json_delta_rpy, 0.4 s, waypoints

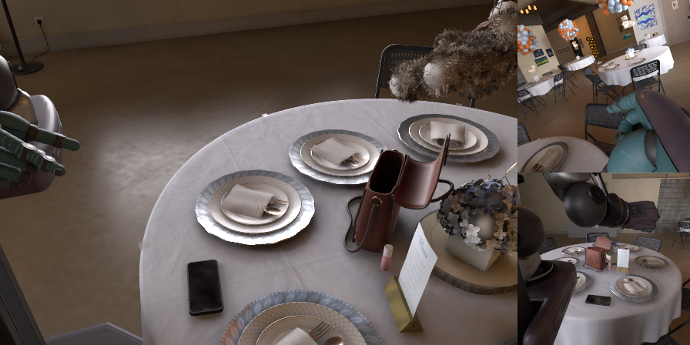R 205 -311 487, 87 -20 -45, -8 -96 27, 72, tips 15 -12 123, 15 105 124, 6 43 76, -10 39 69, -22 38 62. Camera 287 -842 788, 26 78 -57, 95 -32 -1

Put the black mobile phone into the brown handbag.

{"arm": {"position": {"x": 0.0, "y": -0.1, "z": -100.1}, "grip": 0.74, "thumb": {"thumb_x": -0.2, "thumb_y": 0.3, "thumb_z": 0.1}, "index": {"index_x": 0.2, "index_y": 0.2, "index_z": 0.4}, "middle": {"middle_x": 0.1, "middle_y": 0.2, "middle_z": -1.7}, "ring": {"ring_x": 0.0, "ring_y": 0.6, "ring_z": -3.2}, "little": {"little_x": 0.2, "little_y": 0.7, "little_z": -2.0}}}
